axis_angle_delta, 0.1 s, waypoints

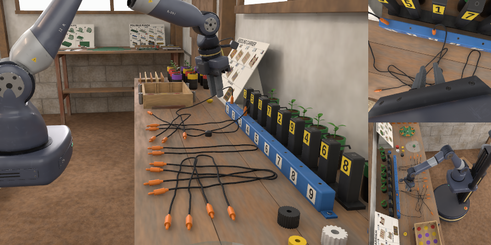R 633 161 132, 21 12 -97, 49 -87 0, 21. Base. Camera 391 -924 373, 12 95 -30, 99 -12 0

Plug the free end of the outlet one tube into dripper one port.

position: -1.9 -0.3 0.2; rotation: -0.40 0.62 0.67 14.0
base: 0.0 0.0 0.0
